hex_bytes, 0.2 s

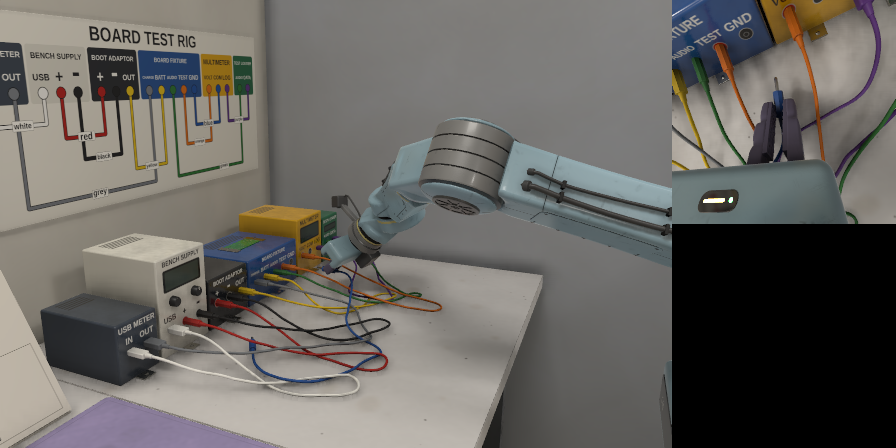R -3 349 1072, -56 70 43, 61 0 80, 9. Base. Camera 393, 0 24 97, 100 0 0

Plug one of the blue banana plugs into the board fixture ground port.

8B07CD8229018026F5FFF800800800
